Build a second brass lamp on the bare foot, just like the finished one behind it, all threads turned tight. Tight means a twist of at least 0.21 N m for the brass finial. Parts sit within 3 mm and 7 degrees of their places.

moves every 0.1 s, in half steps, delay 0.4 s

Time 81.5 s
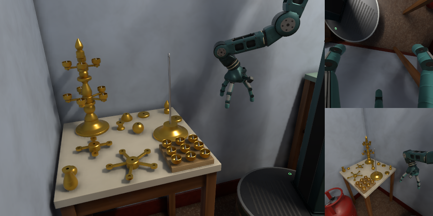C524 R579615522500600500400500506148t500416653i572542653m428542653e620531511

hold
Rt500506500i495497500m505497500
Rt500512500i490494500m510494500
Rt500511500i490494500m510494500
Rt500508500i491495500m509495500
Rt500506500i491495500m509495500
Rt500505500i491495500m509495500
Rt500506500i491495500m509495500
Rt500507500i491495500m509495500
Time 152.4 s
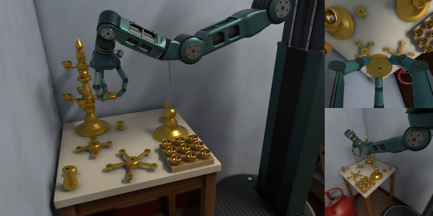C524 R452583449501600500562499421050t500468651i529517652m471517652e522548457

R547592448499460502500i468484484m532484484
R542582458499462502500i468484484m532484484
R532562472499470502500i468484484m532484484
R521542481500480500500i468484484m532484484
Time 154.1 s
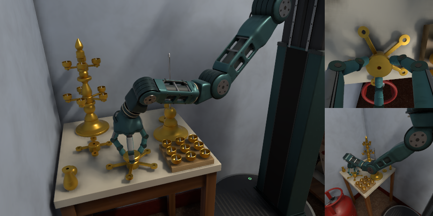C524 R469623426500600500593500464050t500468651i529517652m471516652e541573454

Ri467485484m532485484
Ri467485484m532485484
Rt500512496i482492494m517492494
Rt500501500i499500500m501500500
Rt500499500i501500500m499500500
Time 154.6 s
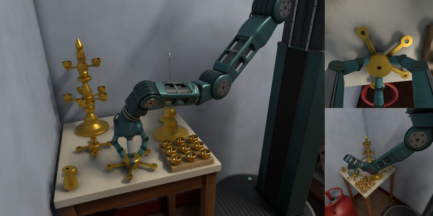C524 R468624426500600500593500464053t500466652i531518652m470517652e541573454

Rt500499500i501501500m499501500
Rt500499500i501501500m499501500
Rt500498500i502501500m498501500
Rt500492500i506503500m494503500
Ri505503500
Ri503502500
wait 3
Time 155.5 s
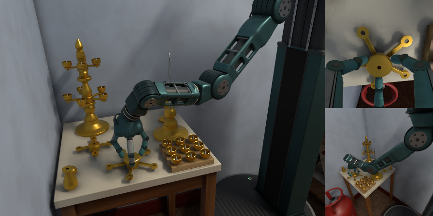C524 R469624426500600500593500464063t500460652i535520652m466520652e541573454

R500492500
R500474500
R500466500499500502500
R499470502500496509500
R498478508501492521500
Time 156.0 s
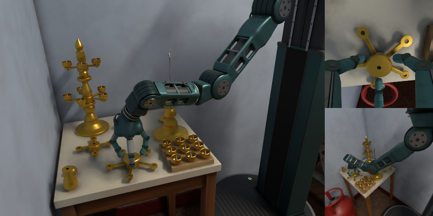C524 R469624426500600500593500464069t500457652i537521652m463521652e541573454

R494478515499486533500
R494482521498480544500
R494488524497478550500
R496498521496476547500
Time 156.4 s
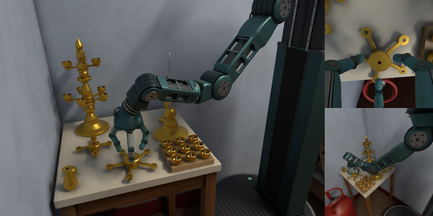C524 R468617427490599500594509468069t500457652i537521652m463521652e543575455

R497506514494476542500
R498512508494480533500
R501512503494486521500
R502508501496492512500
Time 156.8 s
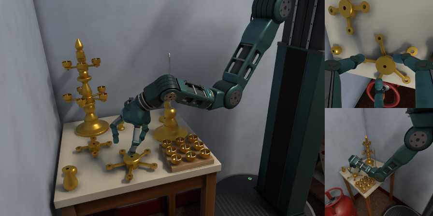C524 R466615431462592495591536480069t500457652i537521652m463521652e557588464

hold
R500502500
hold
hold
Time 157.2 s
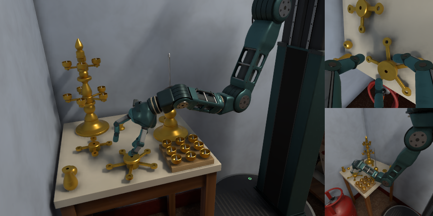C524 R466617432447584486585551489069t500457652i537521652m463521652e566593470

Rt500479500i492495502m484509501
hold
Rt500483500i491495501m484509500
Rt500490500i489494499m488507499
Rt500492500i489494498
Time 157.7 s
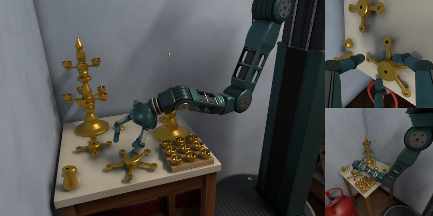C524 R466617432447584486585551489074t500452653i535520653m460523653e566594470

Rt500492500
Rt500493500
Rt500494500
Rt500495500
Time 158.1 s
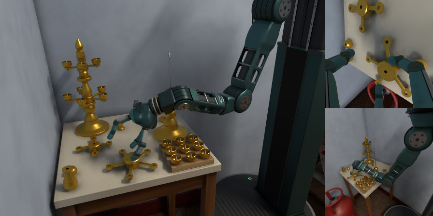C524 R466617432447584486585551489091t500432653i523513653m442534653e566594470

hold
Rt500499500
hold
R500502500
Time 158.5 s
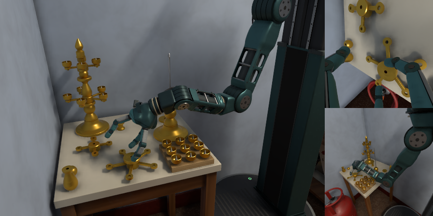C524 R466617432447584486585551489096t500422653i519511652m441534653e566594470

R499518502499500502500
R498532504
R500536504
R499526502
R500514500
hold
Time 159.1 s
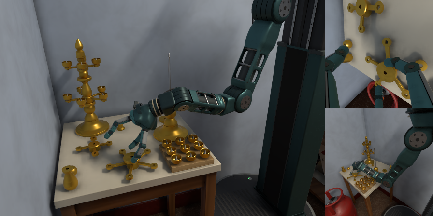C524 R465621432447584486585552488096t500422653i519511652m441534653e567594471

hold
R500500500
Ri493496501m509495500
Rm510494500
